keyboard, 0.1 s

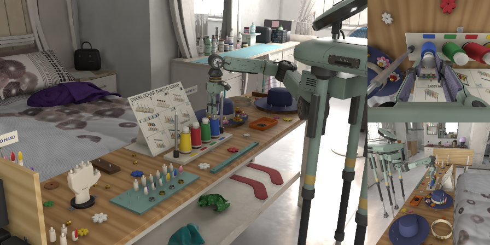R 158 619 2026, 0 100 0, -58 0 -81, 30. Base. Camera 786, 0 32 95, 100 0 0

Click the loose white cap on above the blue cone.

> f1 x9
